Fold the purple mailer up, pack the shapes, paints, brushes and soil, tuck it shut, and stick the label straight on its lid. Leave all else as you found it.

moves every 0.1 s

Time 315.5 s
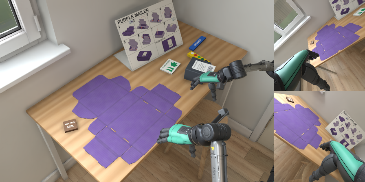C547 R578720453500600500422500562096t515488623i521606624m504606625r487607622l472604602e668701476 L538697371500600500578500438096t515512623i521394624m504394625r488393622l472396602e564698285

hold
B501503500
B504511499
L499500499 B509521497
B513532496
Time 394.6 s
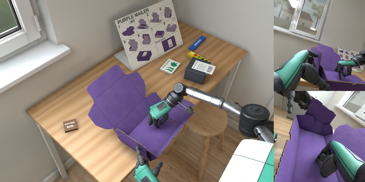C547 R524750426491599489409487461000t521544580i519539620m506544575r490540566l478539559e604684387 L515730379513532594579553471072t516512623i516394624m507456575r490460566l479461560e509736244

L498500530501504509500e486499528
L492500528495503506500e479497527
Ri497507503 L488499525490502504500i499500500e480495524
L491500520486504504500t499499500i499501500
Ri496508503 L497500517484505504500
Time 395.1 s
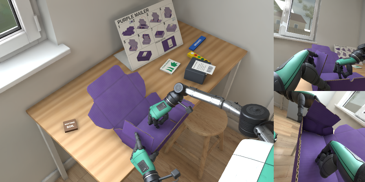C547 R524750426491599489409487461000t521544580i519539620m506544575r490540566l478539559e604683387 L512730392515543589571558460075t516515622i516393623m507456575r490460566l479461560e500734257

L500501514482505503500t499497501
Ri496508503 L500502513481504502500
L501503511480504502500t500495502
L501503510480503502500t500494502
L500504509479503501500i500502500
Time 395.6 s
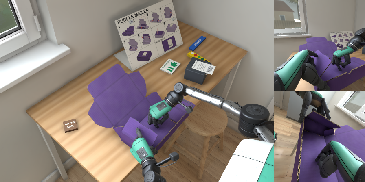C547 R524750426491599489409487461000t521544580i519540621m506544575r490540566l478539559e604683387 L513731396518569570565545439074t514514622i515394623m507456575r490460566l479461560e489728270

L500505508480502501500t501494502i500503501
L500505506486501501500i500504501
Ri497507503 Li499505502
Li499505501
Li499506501
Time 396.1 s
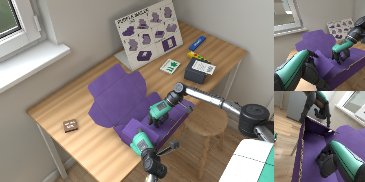C547 R524750426491599489409487461000t521544580i519540621m506544575r490540566l478539559e604683387 L513732398518581555563534430070t515512623i515397624m507456575r490460566l479461560e487724277

Ri497506503 Li500506501
Li500507502
Lt501497501i500508502
Ri497506502 Li499509502
hold
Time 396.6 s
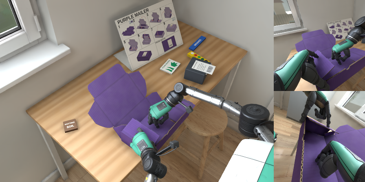C547 R524750426491599489409487461000t521543580i519539621m506544575r490540566l478539559e604683387 L513732398518581555563534430069t515511623i516399625m507456575r490460566l479461560e487724277

Ri497508502 Lt501498501i499510502
Ri496510503 Li500510502
Li500509502
Ri496510504
hold
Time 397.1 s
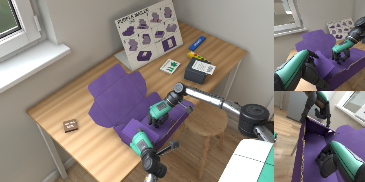C547 R524750426491599489409487461000t521544580i519541620m506544575r490540566l478539559e604684387 L513732398518581555563534430068t515511623i515401625m507456575r490460566l479461560e487724277

hold
Ri496508504
Lt501499501
Ri497506503
Ri498504502
Ri498503502 Lt500498501
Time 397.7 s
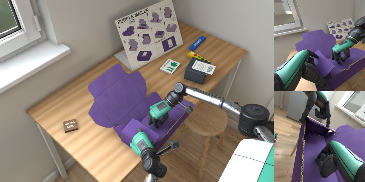C547 R524750426491599489409487461000t521544580i519540620m506544575r490540566l478539559e604683387 L513732398518581555563534430069t516513623i515401625m507456575r490460566l479461560e487724277

hold
Ri498503502
hold
hold
Ri498504501 Lt499499500
hold
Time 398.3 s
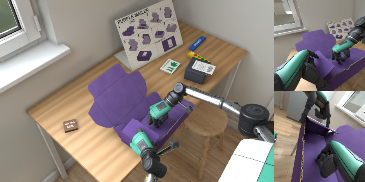C547 R523750426491599489409487461000t521544580i519539620m506544575r490540566l478539559e604683387 L513732398518581555563534430069t516512623i516401625m507456575r490460566l479461560e487724277

Ri498506502
Ri497506503
hold
Lt500498501
Lt501498501
hold
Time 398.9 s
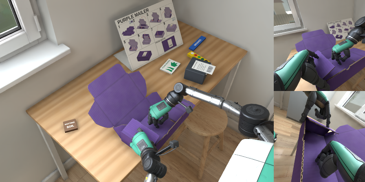C547 R523750426491599489409487461000t521544580i519539621m506544575r490540566l478539559e604683387 L513732398518581555563534430068t516512623i515401625m507456575r490460566l479461560e487724277

Ri497507502 Lt499499500
hold
Ri497507503
hold
hold
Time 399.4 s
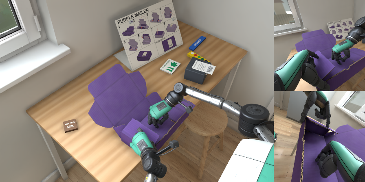C547 R523750426491599489409487461000t521544580i519539620m506544575r490540566l478539559e604683387 L513732398518581555563534430068t515511623i515401625m507456575r490460566l479461560e487724277

Ri498506502 Lt499500500
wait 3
Ri497506503 Li499507501
hold
Ri498505503
Ri498504502
Ri498503502
Ri499502501
hold
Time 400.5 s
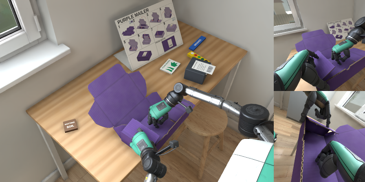C547 R523750426491599489409487460000t521544580i519539620m506544575r490540566l478539559e604684387 L513732398518581555563534430068t515512623i515402625m507456575r490460566l479461560e487724277

hold
Lt500499500i500507502
Ri499502501
hold
R502508500i499501501 L500503500t500499500
R502507500e506505503 L500502500t500498500i500506501e497505503
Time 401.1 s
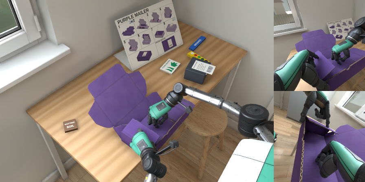C547 R523750426491599489409487460000t521544580i519538620m506544575r490540566l478539559e604684387 L513731398518581555563534430067t515511623i515403626m507456575r490460566l479461560e487724277

Re510508505 Li500505500e495511505
Re513511507 Lt500498500i500503500e496517507
R503507500e513512507 L500501501t500497501e497518508
Re513514507 Le496520509
Re512515507 L501501501e496520510
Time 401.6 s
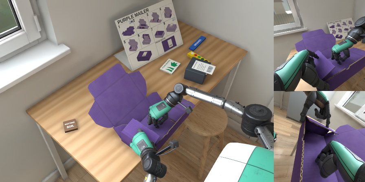C547 R523750426491599490409487461000t521544580i519538620m506544575r490540566l478539559e609688390 L513732398518581555563533430066t515510623i515402625m507456575r490460566l479461560e484732281

R503508500i499503501e511515506 L501502501t500497500e497520510
Re509513505 L500502501t500498500i500505502e498517509
R503509500e507511504 L500503501i500506501e498513507
Re504508502 L500503501e499508504
Li500505501
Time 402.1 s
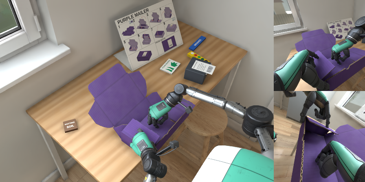C547 R523750426491599489409487461000t521544580i519539620m506544575r490540566l478539559e613693393 L513732398518581555563534430065t516509623i516402626m507456575r490460566l479461560e483740285

hold
Ri499501501 Li500505501
L500503501
Li500504501
Li500504501
Lt499499500
Ri500501500
hold
Li500503501
Ri500500501 Li500503500
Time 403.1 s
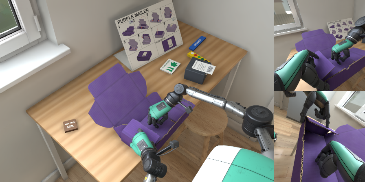C547 R523750426491599489409487460000t521544580i519539619m506544575r490540566l478539559e613693393 L513732398518581555563534430065t515509623i515402626m507456575r490460566l479461560e483740286

Li500502500
Ri500499500
Lt500499500i500502500
Ri499500500
Ri499501501
Lt500499500i499504501
Li499505502
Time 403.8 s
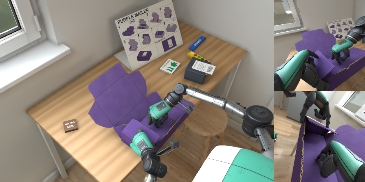C547 R523750426491599489409487460000t521544580i519538620m506544575r490540566l478539559e613693393 L513732398518582555563533430065t516509623i516401625m507456575r490460566l479461560e483740285

Ri500500499 Lt501499500
Ri500501500 Li500506501
Ri499502501 Li500504500
Ri498504502 Li500503500
Li500502500
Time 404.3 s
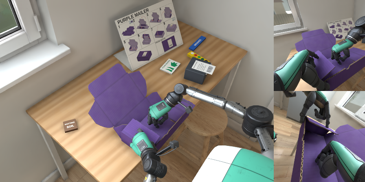C547 R523750426491599489409487460000t521544580i519538620m506544575r490540566l478539559e613693393 L513732398518581555563534430065t517509623i515402625m507456575r490460566l479461560e483740285

hold
Ri498505502 Lt501499500i500504501
hold
hold
Ri498505502 Li499505501
hold
Li499506501
hold
Ri498504502
hold
Li500506501
Ri499503502
Li500507501
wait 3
R499496503501507501500
R497482506502515503500
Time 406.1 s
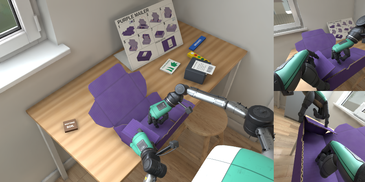C547 R523749427489599491407487467000t521544580i518541622m506544575r490540566l478539559e614693393 L512732398518582555563533430064t517509622i516403626m507456575r490460566l479461560e483740285

R494470510502518505500i498504502
R493467512502518505500i499505502
R492472517502518505500i499505502
R491475522502519505500
R491479527502519505500e500489501
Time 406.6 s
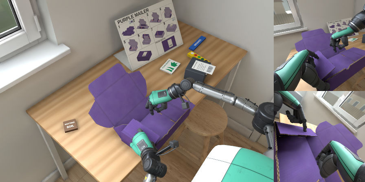C547 R518733436479598500402479499000t521544580i517547624m506544575r490540566l478539559e621688392 L513732398518582555563533430064t517509622i515404626m507456575r490460566l479461560e483740285

R490480531502518505500e495489502
R490482532502518505500
R490483532502518504500
R489482532503518504500
R489481532503519504500
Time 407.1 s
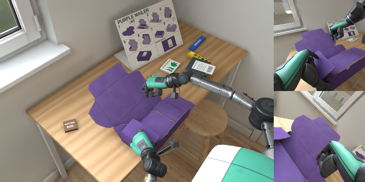C547 R513724454473596511409471530000t521544580i517547624m506544575r490540566l478539559e617683394 L513732398518582555563533430064t518509622i515404626m507456575r490460566l479461560e483740285

R489482532503519505500
R489483533503518505500e483487502
R488484532503518504500
R487484531503519504500
R484486529502519504500
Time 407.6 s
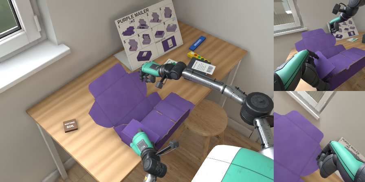C547 R507714471471593524427462557000t521544580i517547624m506544575r490540566l478539559e607677395 L513732398518582555563533430064t518509622i515404626m507456575r490460566l479461560e483740285

R481489527502519504500
R478493526503518504500
R477498525503516503500
R479511522502510502500
R483523516
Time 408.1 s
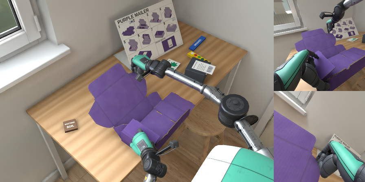C547 R496714484473590534445457572000t521544580i517547624m506544575r490540566l478539559e586677392 L513732398518582555563533430064t518509622i516404626m507456575r490460566l479461560e483740285

R495524506501502500500i500498500
R507515495i500501500e515498504 Li500506501
R518498487e537485509
R524485480 Li500504501
R527482476i501496499 Li500503501
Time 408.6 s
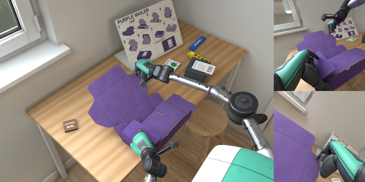C547 R502715479473590535446456572000t521544580i518546624m506544575r490540566l478539559e594675394 L513732398518582555563533430063t517509622i516406626m507456575r490460566l479461560e483740285

R527480477i500501501 Li500503501
R528483477 Li500502500
R529485477i499502501 Li500501500
R530489476e540494494 Li499500500
R531492475e541496491
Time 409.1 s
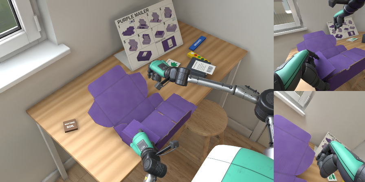C547 R518707466473590535446456572000t521544580i517548624m506544575r490540566l478539559e617671393 L513732398518582555563533430063t518509622i516405626m507456575r490460566l479461560e483740285

R531495474e539500490 Li499500500
R529497476e536503489 Lt501499500
R518498485e522500492 Li500499499
R507500495e508501497
Re500500500 Li500499500
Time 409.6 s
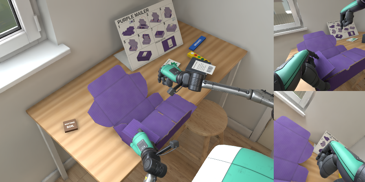C547 R527706458473590535446456572000t521544580i517548625m506544575r490540566l478539559e632671389 L513732398518582555563533430064t518509622i515404626m507456575r490460566l479461560e483740285

hold
Li499502501
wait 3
Li500502500
hold
Li500501500
Lt499500500i499501500
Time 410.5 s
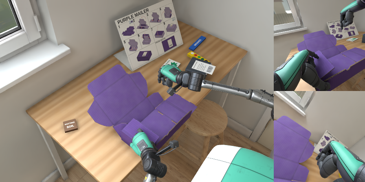C547 R527706458474590534446457572000t521544580i517548625m506544575r490540566l478539559e632671389 L513733398518582555563533430065t519509622i516402626m507456575r490460566l479461560e483740285

hold
Li499502500
hold
Li500503501
hold
Li500504501
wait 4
Lt499499501i500504501
hold
hold
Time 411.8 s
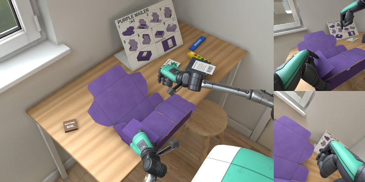C547 R527706458474590534446457572000t521544580i517548625m506544575r490540566l478539559e632671389 L513732398518582555563533430065t518509623i515403626m507456575r490460566l479461560e483740285

hold
Lt499499500
hold
hold
Li500503501
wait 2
Li500503500
Lt500499500i500502500
Li500501500
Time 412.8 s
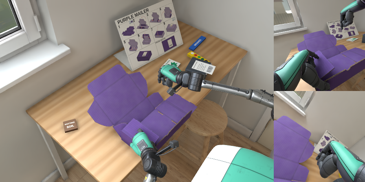C547 R527706458474590534446457572000t521544580i517548625m506544575r490540566l478539559e632671389 L513732398518582555563533430065t517509623i516402626m507456575r490460566l479461560e483740285

hold
hold
hold
hold
Li499502500
hold
hold
hold
hold
Li500503501
hold
Li500504501
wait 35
R500498500 L500499500
Re501502500 Le499503502
